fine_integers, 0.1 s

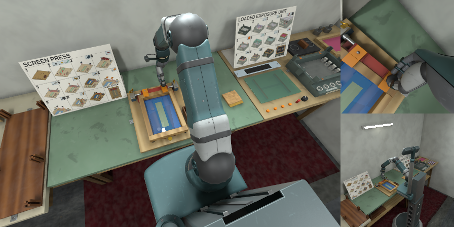R 586 -24 75, -60 4 -80, 79 -6 -60, 15, tips 15 34 123, 24 64 125, 6 64 125. Base. Camera 3 150 766, 47 -18 -87, -35 -94 0
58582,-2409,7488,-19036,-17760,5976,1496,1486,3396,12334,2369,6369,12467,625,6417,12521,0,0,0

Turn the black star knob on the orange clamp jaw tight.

58220,-2779,7388,-22464,-11826,3981,3,1535,3514,12282,2368,6165,12466,626,5913,12419,-1,0,-2
